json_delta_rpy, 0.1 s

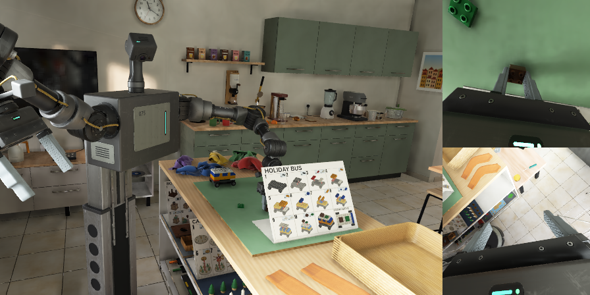R 457 -672 489, 49 27 -83, 40 -91 -6, 110. L 501 386 37, 0 0 -100, 64 77 0, 30. Base. Camera 975 -1012 702, -45 85 -26, 88 48 5

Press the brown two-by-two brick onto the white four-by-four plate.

{"left": {"position": {"x": -10.0, "y": 4.9, "z": 15.7}, "grip": 0.00}}
